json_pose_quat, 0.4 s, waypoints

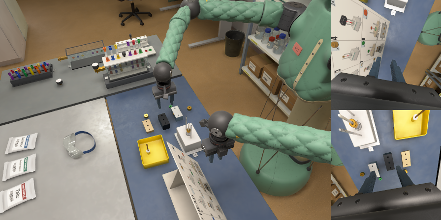R 846 -55 981, 0 0 -100, 100 8 0, 57. L 748 349 1039, 0 0 -100, -100 -7 0, 29. Camera 1017 800 1863, -13 -67 -73, -96 26 -6
{"right": {"position": [0.846, -0.055, 0.981], "rotation": [0.001, 0.679, 0.734, 0.000], "gripper": 0.057}, "left": {"position": [0.748, 0.349, 1.039], "rotation": [0.000, -0.733, 0.681, -0.002], "gripper": 0.029}}

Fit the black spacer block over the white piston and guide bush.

{"right": {"position": [0.859, -0.082, 0.870], "rotation": [0.002, 0.679, 0.734, 0.001]}, "left": {"position": [0.748, 0.348, 1.039], "rotation": [0.000, -0.732, 0.681, -0.002]}}
